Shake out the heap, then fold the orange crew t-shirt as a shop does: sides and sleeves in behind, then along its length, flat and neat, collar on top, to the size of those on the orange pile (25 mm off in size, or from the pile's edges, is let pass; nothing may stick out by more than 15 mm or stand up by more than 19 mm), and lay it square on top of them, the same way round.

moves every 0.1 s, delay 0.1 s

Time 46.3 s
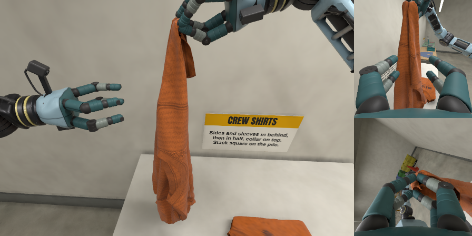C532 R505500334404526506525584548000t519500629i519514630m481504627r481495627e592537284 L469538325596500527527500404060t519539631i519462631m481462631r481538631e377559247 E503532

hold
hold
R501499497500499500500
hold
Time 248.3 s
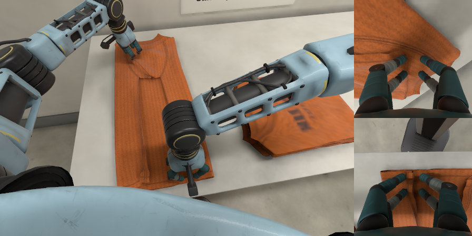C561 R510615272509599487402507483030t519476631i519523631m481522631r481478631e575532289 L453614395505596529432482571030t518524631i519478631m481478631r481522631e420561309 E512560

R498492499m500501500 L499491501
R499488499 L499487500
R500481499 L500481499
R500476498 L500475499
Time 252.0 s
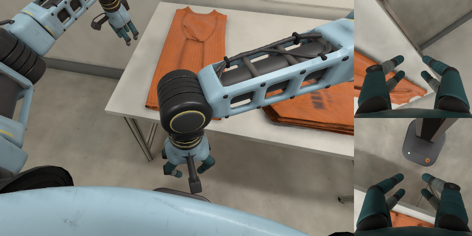C561 R509598272509599487402507483035t519474631i519526631m481526631r481475631e578525287 L453597396505596529432482571035t518526631i519475631m481474631r481525631e419553310 E512560

R506499509501493501500 L505498483498488498500
R508499514501491502500 L507499479497484497500
R509500516501490502500 L509499477496482496500
R509500517501489502500 L510500476496481496500
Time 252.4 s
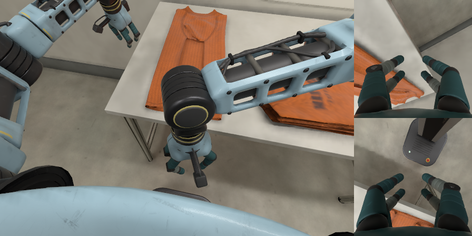C561 R511598275509599488403506477035t519474631i519526631m481526631r481475631e580526286 L454596391504596528424485563035t518526631i519475631m481474631r481525631e417554309 E512560

R509500516501489502500 L509500476496480496500
R509500516501489502500 L509499475496480496500
R509500516501489502500 L509499475496480496500
R509500516501489502500 L509499475496480496500
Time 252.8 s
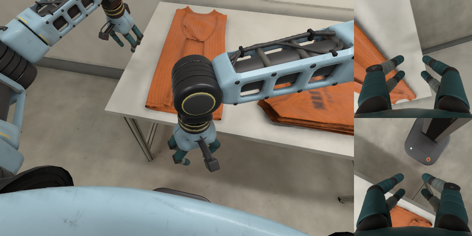C561 R513598281507599489406503465035t519474631i519526631m481526631r481475631e584528285 L457596384503597525411491545035t518526631i519475631m481474631r481525631e414555307 E512560

R509500516501489502500 L509500476496480496500
R509500516501489502500 L509500476496480496500
R509500515501489502500 L509500476496480496500
R509500515501489502500 L509500476496481496500
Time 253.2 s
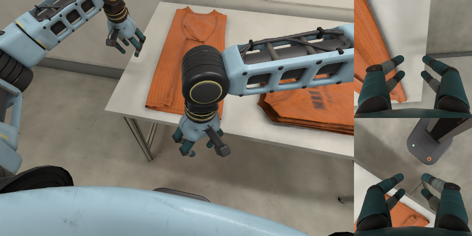C561 R516598287506599491412501453035t519474631i519526631m481526631r481475631e587529285 L460596376502598522403496523035t518526631i519475631m481474631r481525631e411556305 E512560

R509500514501489502500e507502497 L509500477496481496500
R509500514501489502500e506501497 L509499477496481496500
R508500514501489502500 L509500477496480496500
R508500514501488502500 L509500477496480496500
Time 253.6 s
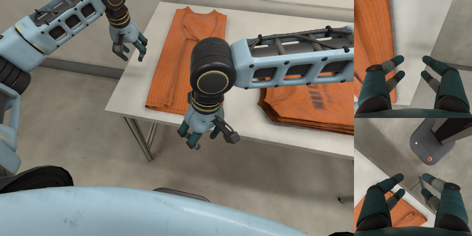C561 R519598292505600492418499442035t519474631i519526631m481526631r481475631e590530284 L463597369502598519400502501035t518526631i519475631m481474631r481525631e410558304 E512560

R508500514501489502500 L509500477496480496500
R508500513501489501500 L509499477496481496500e498500499
R508500513501489501500 L509500478496481497500
R507501512501489501500 L509501478497480498500
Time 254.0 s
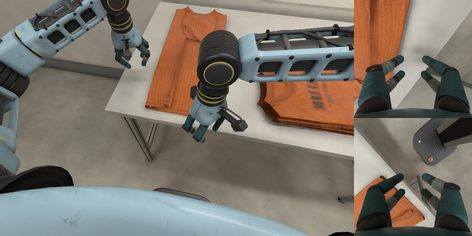C561 R521598297503600493427498432035t519474631i519526631m481526631r481475631e593531283 L466597361502599515403506478035t518526631i519475631m481474631r481525631e409559303 E512560

R507501513501489501500 L509502478497480499500
R507502513501489501500 L509503478497480499500
R508503512502489501500 L510504478497480499500
R508505512502489501500 L510504478497480499500
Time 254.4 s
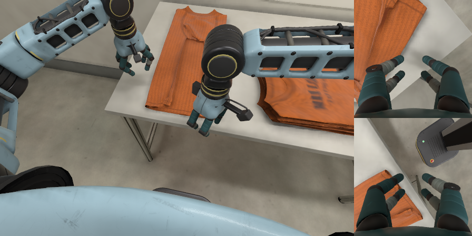C561 R523599302503600494436498423035t519474631i519526631m481526631r481475631e594533282 L469598354501599512410506456035t518526631i519475631m481474631r481525631e408559303 E512560

R507506512502489501500 L509505478497480499500
R507507511501489501500 L509506478497480499500
R507507511501489501500 L509508479497480499500
R507507511501489501500 L509508479497480499500
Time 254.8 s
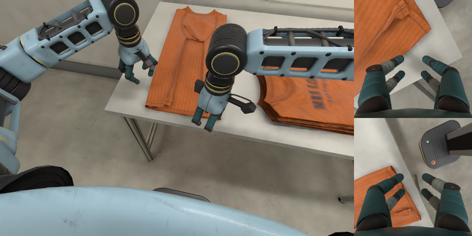C561 R525601306502600496446498416035t519474631i519526631m481526631r481475631e595535282 L472599347500600509423506437035t518526631i519475631m481474631r481525631e408561303 E512560

R507508511501489501500 L510509479497480499500
R506509511501489501500 L510510479498480499500
R506509511502489501500e501503500 L510510479498480499500
R507509510502489501500 L509511479497480499500
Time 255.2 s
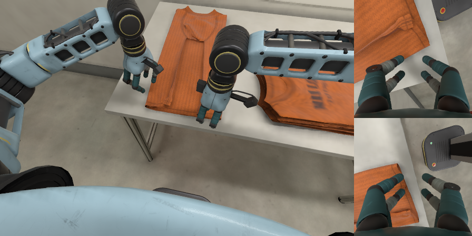C561 R528603310502600497458498409035t519474631i519526631m481526631r481475631e596537282 L475602341499600506440504420035t518526631i519475631m481474631r481525631e409563302 E512560

R507510509502489501500 L509511479497480499500
R507510510501489501500 L509511479497480499500
R506511510501489501500 L509511480497480499500
R506511509501489501500 L509511480498480499500
